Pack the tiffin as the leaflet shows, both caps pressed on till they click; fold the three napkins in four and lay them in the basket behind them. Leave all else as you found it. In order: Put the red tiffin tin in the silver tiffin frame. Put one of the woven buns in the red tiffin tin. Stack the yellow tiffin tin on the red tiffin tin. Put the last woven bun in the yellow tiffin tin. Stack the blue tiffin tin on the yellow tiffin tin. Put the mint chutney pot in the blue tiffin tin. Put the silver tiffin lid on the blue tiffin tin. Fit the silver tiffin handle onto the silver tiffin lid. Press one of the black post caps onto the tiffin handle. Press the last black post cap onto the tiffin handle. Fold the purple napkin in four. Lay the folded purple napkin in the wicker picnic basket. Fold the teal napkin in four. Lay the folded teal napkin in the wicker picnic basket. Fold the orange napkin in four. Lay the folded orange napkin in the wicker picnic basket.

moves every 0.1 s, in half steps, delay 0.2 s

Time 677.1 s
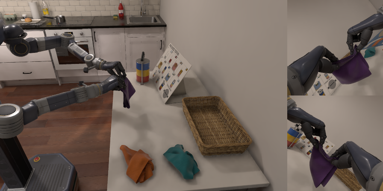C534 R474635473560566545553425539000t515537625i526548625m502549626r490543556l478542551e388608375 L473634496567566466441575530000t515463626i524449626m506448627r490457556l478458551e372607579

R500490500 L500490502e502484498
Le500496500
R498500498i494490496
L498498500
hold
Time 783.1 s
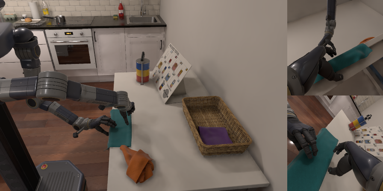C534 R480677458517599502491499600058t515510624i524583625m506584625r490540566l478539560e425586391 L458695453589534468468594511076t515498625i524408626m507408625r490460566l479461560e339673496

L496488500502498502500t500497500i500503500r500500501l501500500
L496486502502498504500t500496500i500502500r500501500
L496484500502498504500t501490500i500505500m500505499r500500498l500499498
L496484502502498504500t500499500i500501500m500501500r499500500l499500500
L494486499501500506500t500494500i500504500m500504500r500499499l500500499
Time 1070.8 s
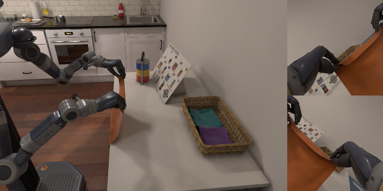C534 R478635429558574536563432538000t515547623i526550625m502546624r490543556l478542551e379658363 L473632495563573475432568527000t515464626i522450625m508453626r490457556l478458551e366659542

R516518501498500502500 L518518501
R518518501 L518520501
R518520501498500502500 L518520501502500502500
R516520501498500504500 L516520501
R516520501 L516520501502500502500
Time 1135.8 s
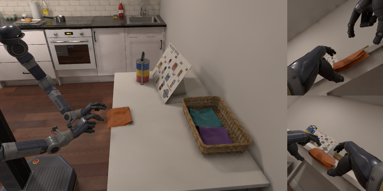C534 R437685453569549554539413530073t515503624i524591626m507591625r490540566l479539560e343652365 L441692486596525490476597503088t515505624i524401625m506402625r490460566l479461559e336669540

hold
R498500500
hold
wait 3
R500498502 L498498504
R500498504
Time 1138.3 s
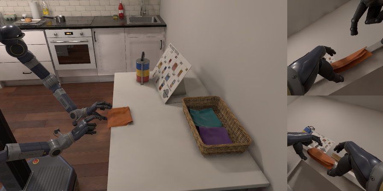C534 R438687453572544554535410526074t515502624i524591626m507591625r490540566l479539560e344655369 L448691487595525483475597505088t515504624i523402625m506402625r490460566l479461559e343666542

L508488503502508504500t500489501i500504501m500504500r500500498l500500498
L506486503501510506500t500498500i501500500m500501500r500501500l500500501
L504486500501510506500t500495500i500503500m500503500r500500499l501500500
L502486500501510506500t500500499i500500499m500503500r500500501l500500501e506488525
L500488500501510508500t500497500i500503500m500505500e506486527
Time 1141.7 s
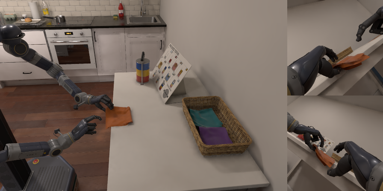C534 R438687454572544554535410526074t515502624i524591626m507591625r490540566l479539560e344655369 L451684487577550462455586522028t515474624i523431625m506432625r490460566l479461559e346655561

L498502500t500496500i500505500m500505500
Li500505500m500505500
L498502500502500502500t499496500i500505500m500505500
L498502500t499496500i500505500m500505500
L498502500t500496500i500505500m500505500
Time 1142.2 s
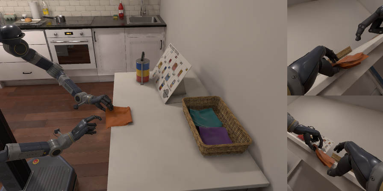C534 R438687454572544554535410526074t515502624i524591626m507591625r490540566l479539560e344655369 L451685487576551461454586523015t516469624i523438625m506440625r490460566l479461559e346655561

L498502500500502500500t500496500i500505500m500505500
Lt500496500i500505500m500505500
Lt500496500i500505500m500505500
Lt500495500i500506500m500506500
Lt500494500i500506499
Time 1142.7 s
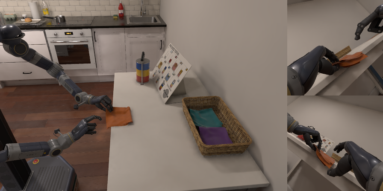C534 R438686453572544554535410526074t515502624i524591626m507591625r490540566l479539560e344655369 L451686487576552461453585524003t515464624i524446626m506447626r490460566l479461559e347655561

Li500506498
Lt501487496i498506498m499507496r500500499
Lt501479492i497509496m499512493r500500497l500500497
Lt502473490i496512495m498514492l501500497
Li496512495r500500497
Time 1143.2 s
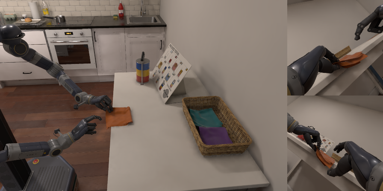C534 R438686453572544554535410526074t515502624i524591626m507591625r490540566l479539560e344655369 L451686487576552461453585524000t515465626i525450626m507449627r490460565l479461559e346655561

Lr500500497l501499498
Ll500500498
Lr500500497l500500498
Rt500499500i500501500m500501500 Li496513495r500500497l500500498
R500500502502500498500 Ll500499498
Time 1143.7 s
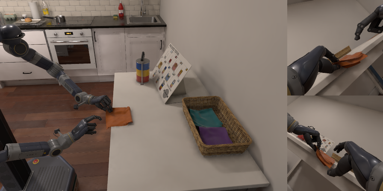C534 R438686453572544554535410526074t515502624i524591626m507591625r490540566l479539560e344655369 L451686487576552461453585524000t516464626i524450626m509449627r490460561l479460555e346655561

R502502504502502496500t500498500i500502500m500502500 L498500502r500499498l500499498
R507504511505506492500 Ll500499498
R511508515507508491500t500497500i500503500m500503500 Lr499499499
R512510519507508487500 L498498500r499499499l500499499
R514510521509510485500t500497500i500503500m499503500
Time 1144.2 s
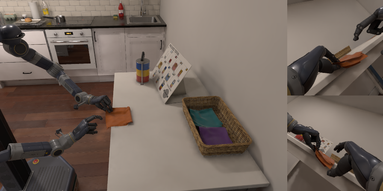C534 R439687455575539553532408523078t515500624i524593626m507593625r490540566l479539560e344657371 L451686487576552461453585524000t516465626i526452625m509449627r491459557l479459552e346654562

R514512521509510485500 Lr500499499
R514512521509510485500t500498500i500502500m500503500 Lr500499499
R516510522509510487500m500502500 Lr500498499
R518508520507510489500t501498500i500502500m500502500
R521504518505508488500i500501500
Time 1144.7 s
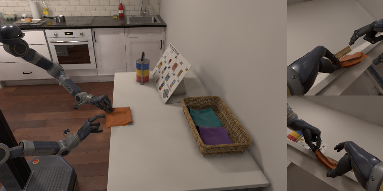C534 R443690460583526549522403513085t514497624i524597626m506597625r490540566l479539560e348664385 L451686487576552461453585524000t516465626i526452625m509449628r490458556l478458551e346655561

R521502516505508490500i500501500m500501500
R523500516505508492500t500499500
R523500516505508492500i500501500m500501500
R523498514503508492500
R525494510503506494500
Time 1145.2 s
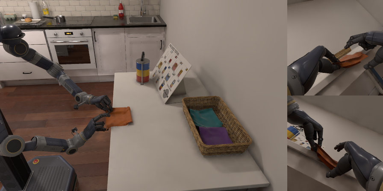C534 R450691465589514543512401506089t515494624i524599626m506599625r490540566l479539560e357666397 L451686487576552461453585524000t516465626i526452625m509449628r490457556l478458551e346655561

R524494506502504496500
R520492504502504496500
R514494501
R506496501
R502496500
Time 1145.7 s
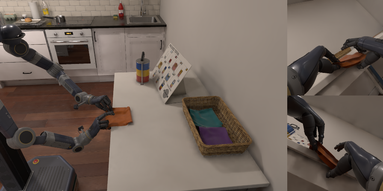C534 R457690468592508539508400503090t515494624i524600626m506599625r490540566l479539560e365664406 L451686487576552461453585524000t516465626i526452625m509449628r490457556l478458551e346655562

hold
hold
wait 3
R496500498
hold
hold
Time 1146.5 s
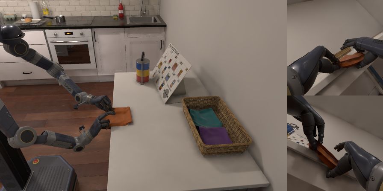C534 R458689468592509539508400503090t515494624i524600626m506599625r490540566l479539560e366663407 L451686487576552461453585524000t516465626i526452625m509449628r490457556l478458551e346655562

hold
R498496500
R496494500t500501500
R496492500t500505501i500498500m500498500r500500499l500500499
R496490498t500503500i500497500r500501500l501500500
R494490497498500500500t500504501i500499500l501500500
R492492499498500502500t500509501i499496501m500495500r500501498l500500498
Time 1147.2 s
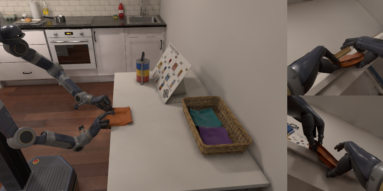C534 R457689468592509539508400503088t515495625i524599626m506599625r490540566l479539559e365664406 L451686487576552461453585524000t516465626i526452625m509449628r490457556l478458551e346655562

R490494497498498504500t499500500i499500500m500499500r499500500l499500500
R488496497498496504500t500504500i500497500m500497500r500500499l500500499
R488496497497494506500t500510500i500495500m500495500r500500497l500501498e492498475
R490496497497492508500t500512501i500494501r500500497l501501497
R494494497495492510500t501516500i500492501m500492500r500500497
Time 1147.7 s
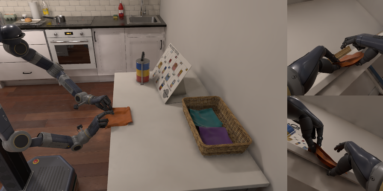C534 R456687467591512540510401505080t515501625i523595626m506595625r490541565l478539559e362665402 L451686487576552461453585524000t516465626i526452625m509449628r490457556l478458551e346655562

R494492499495492510500t500508500i500496500m500497500r500500497l501501498
R496492498495492510500t500502499i500499499m500499500l500500498
R496494498493492511500t499502499i500498499m500498500r500501497l500500498
R496494498493492511500t500506499i500496499m500496499l500500498
R494494497493492511500t500509499i500493500m500493499
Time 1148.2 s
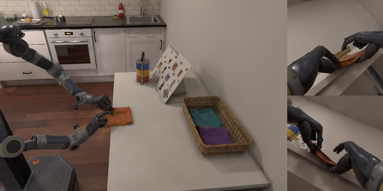C534 R454687467586521546519402510061t516512626i523587626m506588625r490541560l479541555e358664394 L451686487576552461453585524000t516465626i526452625m509449628r490457556l478458551e346654562

R496494500493492511500t500497500i500499500m500497500r500499507l500499506
R498492500493494511500t500502500i500498500m500498501
R498492498493492509500t499495500m500499501r500499503l500499503
R498492498493492509500t499499500i500497500m500497500r500500502l500500502
R498492498495494510500
